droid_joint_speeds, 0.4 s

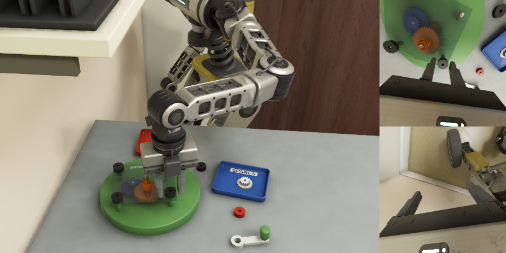R joints -42 9 -1 83 9 -41 0, 42 -271 459, 0 0 -100, 0 100 0, 110. L joints 61 77 -53 74 -98 96 71, 410 557 919, 0 0 -100, -97 24 0, 33. Torso joints 377. Base. Camera 660 1136 1532, -37 -73 -58, -89 45 0

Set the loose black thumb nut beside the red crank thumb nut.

[0.00, 0.00, 0.00, 0.00, 0.00, 0.00, 0.00, 0.00, 0.20, 0.02, -0.26, 0.00, 0.06, -0.04, -2.17, 0.70, -0.001, 0.000, 0.000, 0.000]
